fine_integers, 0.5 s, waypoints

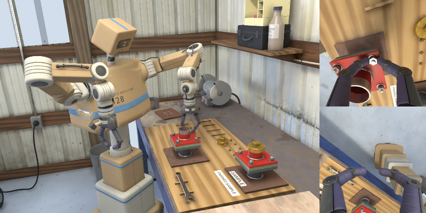R 301 -304 242, 0 1 -100, -100 0 0, 24, tips 0 -21 130, 0 20 130. L 344 209 137, 0 0 -100, 79 61 -1, 15, tips 0 18 146, 0 -14 147. Base. Camera 1109 -952 740, -61 73 -32, 78 62 -7
30100,-30373,24187,-22150,22221,56,2441,0,-2079,13014,0,2021,13028,34350,20890,13680,-13811,-28190,78,1529,0,1754,14594,0,-1435,14713,0,0,0

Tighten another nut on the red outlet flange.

30101,-30374,24187,-22153,22224,56,2450,0,-2083,13006,0,2032,13020,34376,20899,13702,-15997,-27018,-32,0,0,-822,13360,0,2025,12664,-1,-4,-1
